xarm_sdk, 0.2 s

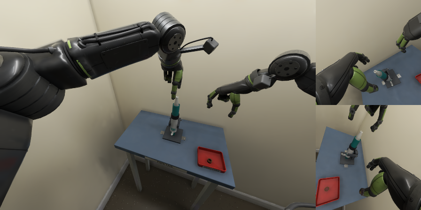R 390 -358 219, -1 0 -100, 91 41 -1, 70, tips 15 4 124, 24 89 125, 7 90 125, -10 40 66, -21 39 60. L 471 -185 289, -1 -3 -100, -86 50 -1, 80, tips 15 1 124, 23 -94 125, 6 -94 126, -10 -40 64, -21 -39 58. Base. Camera 107 -25 485, 80 -19 -57, -23 -97 0
right.set_servo_cartesian([390.4, -357.7, 219.1, -179.6, -0.1, 114.5])
right.set_gripper_position(623)
right.move_thumb(15.0, 4.1, 124.2)
right.move_index(23.6, 89.3, 125.5)
right.move_middle(6.7, 89.6, 125.3)
right.move_ring(-9.8, 40.1, 65.9)
right.move_little(-21.5, 38.9, 59.8)
left.set_servo_cartesian([471.4, -185.1, 288.6, -179.5, -1.5, -120.2])
left.set_gripper_position(712)
left.move_thumb(15.3, 1.2, 124.3)
left.move_index(23.5, -94.1, 125.4)
left.move_middle(5.9, -94.3, 125.6)
left.move_ring(-9.6, -40.4, 63.7)
left.move_little(-21.3, -39.1, 58.1)
base.move(0.0, 0.0, 0.0)

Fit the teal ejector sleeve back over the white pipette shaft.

right.set_servo_cartesian([390.7, -356.6, 219.4, -179.5, -0.1, 114.5])
right.set_gripper_position(621)
right.move_thumb(14.7, 4.4, 124.2)
right.move_middle(6.6, 89.7, 125.3)
right.move_ring(-9.8, 40.0, 65.8)
right.move_little(-21.4, 38.8, 59.7)
left.set_servo_cartesian([471.0, -140.6, 301.5, -179.5, -1.5, -120.2])
left.set_gripper_position(708)
left.move_thumb(15.4, 1.3, 124.3)
left.move_index(23.4, -94.3, 125.3)
left.move_middle(5.0, -94.3, 125.6)
left.move_ring(-9.6, -40.4, 65.7)
left.move_little(-21.5, -39.0, 59.1)
base.move(-0.2, 0.1, 0.0)
